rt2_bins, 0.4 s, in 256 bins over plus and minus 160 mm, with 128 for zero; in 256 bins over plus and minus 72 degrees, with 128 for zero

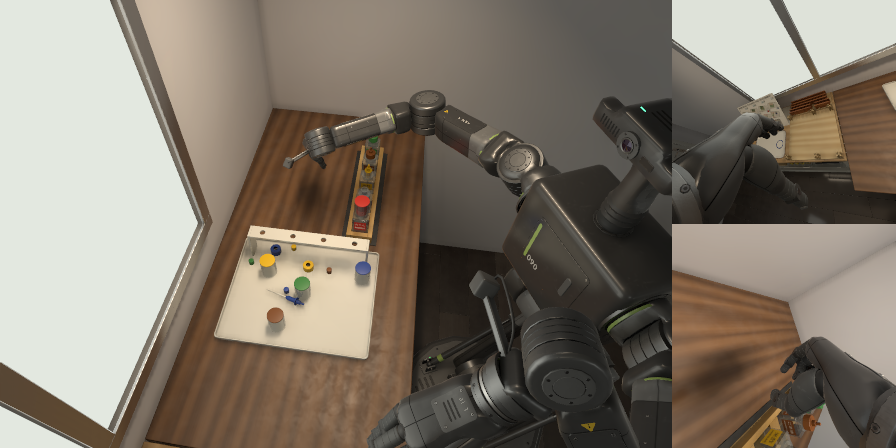R 378 -660 158, -31 -10 -95, 18 -98 4, 17, tips 16 24 123, 16 68 124, 7 43 73, -10 40 65, -21 39 58. L 479 234 560, 0 0 -100, -100 0 0, 96, tips 15 12 123, 21 -106 124, 4 -106 125, -13 -107 122, -28 -104 102. Base. Camera 618 339 1154, -17 -59 -79, -96 28 0

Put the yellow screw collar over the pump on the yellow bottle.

0 174 188 122 123 139 160 183 128 128 128 128 128 128 128 128 128 128 128 128 129 128 128 128 128 128 128 128 128 0 128 128 128 128 128 128 128 128 128 128 128 128 128 128 128 128 128 128
